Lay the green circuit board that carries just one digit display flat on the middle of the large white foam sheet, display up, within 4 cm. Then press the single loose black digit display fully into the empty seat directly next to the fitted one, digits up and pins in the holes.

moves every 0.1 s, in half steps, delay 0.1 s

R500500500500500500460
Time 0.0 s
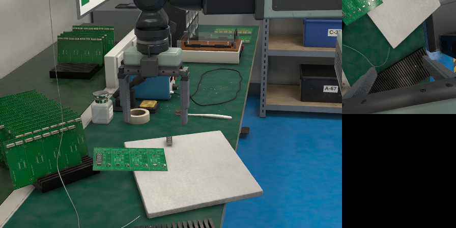C523 R491622522500600499598500482110e516554522

R500500510500498500460
R500500526498496499460
R503500545500496497500
R502500565500494497460
R504500579498490496460
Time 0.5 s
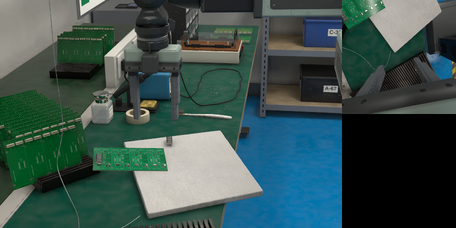C523 R491622529501600499599499485067e515554527

R504500592499488494460
R505500595501488496470
R503500596501488496500
R503498596499488494500
R503498596499488494500
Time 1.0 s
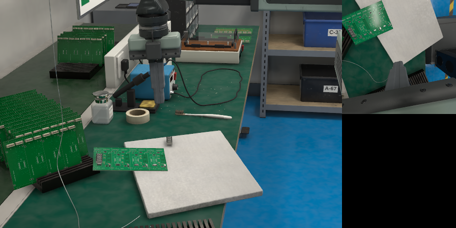C523 R492621554505600498600494496000e514554548

R505498595501488496500
R503498596502488494500
R503498591502490494500
R503498584501490496500
R503498568500492497500
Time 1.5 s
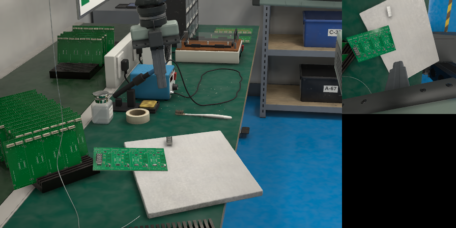C523 R493621580510599498599490506000e510554570

R502498552501494498500
R501500531501496498500
hold
hold
hold
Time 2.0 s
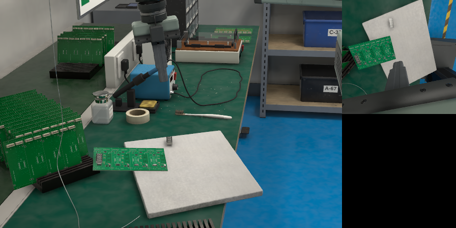C523 R494621589512599498599488510000e509555581

hold
R500502500
R500510500e500510497
R500522500e500522497
R500534500e500534500
R500544500e501540498
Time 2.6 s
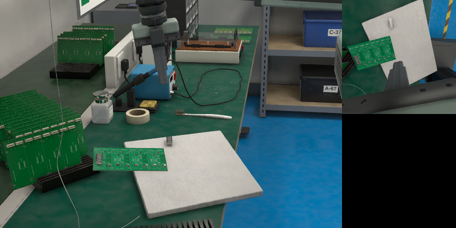C523 R494623589512599498599488510000e509557580

R500552500e503544500
R500558500e504544498
R502558501e503544500
R502556501501500498500e501544498
R500556500e498544499
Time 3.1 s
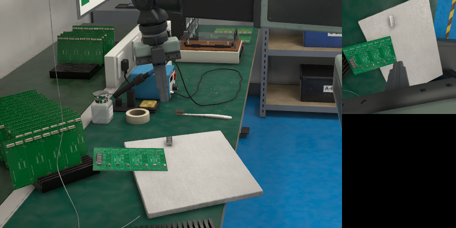C523 R494636589511599498599489510000e509569580

R498556499e500544500
R500554500e499544502
R500558500e502544501
R500556500e502544501
R500558500e502544501
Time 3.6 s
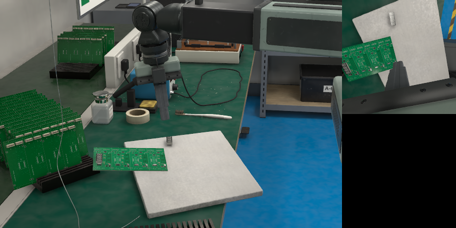C523 R494647589511599499599489510000e509581580

R500558500e502544501
R500556500e500544500
R500556500e499544502
R500558500e500544500
R500556500e499544502
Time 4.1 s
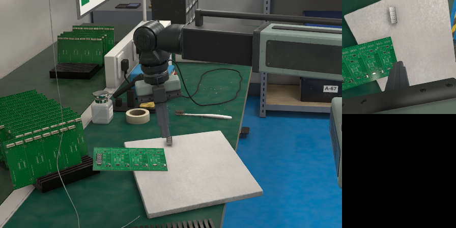C523 R494659589511599499599489510000e509594580

R500550500e499544502
R500538500e496538502
R500522500e497522500
hold
hold
